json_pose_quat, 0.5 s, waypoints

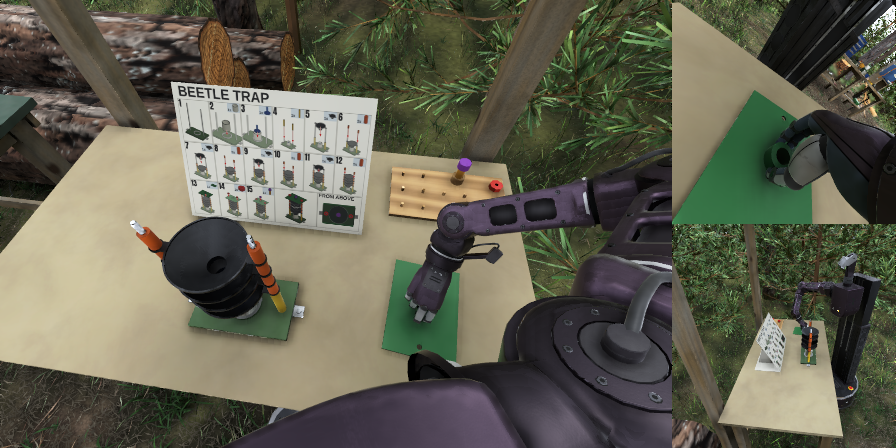R 232 -270 17, 0 0 -100, -65 76 0, 27, tips 13 18 104, 20 58 105, 5 58 105, -8 34 53, -18 33 48. Base. Camera 115 -29 630, 51 -20 -84, -37 -93 0
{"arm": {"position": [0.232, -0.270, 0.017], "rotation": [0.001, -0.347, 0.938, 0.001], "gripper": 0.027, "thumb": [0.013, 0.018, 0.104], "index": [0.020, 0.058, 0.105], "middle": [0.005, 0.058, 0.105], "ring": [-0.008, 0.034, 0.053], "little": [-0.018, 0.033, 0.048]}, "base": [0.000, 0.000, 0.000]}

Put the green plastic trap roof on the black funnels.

{"arm": {"position": [0.241, -0.251, 0.095], "rotation": [0.002, -0.297, 0.955, 0.001], "gripper": 0.012, "thumb": [0.014, 0.041, 0.098], "index": [0.019, 0.046, 0.102], "middle": [0.005, 0.046, 0.101], "ring": [-0.008, 0.034, 0.050], "little": [-0.017, 0.033, 0.046]}}
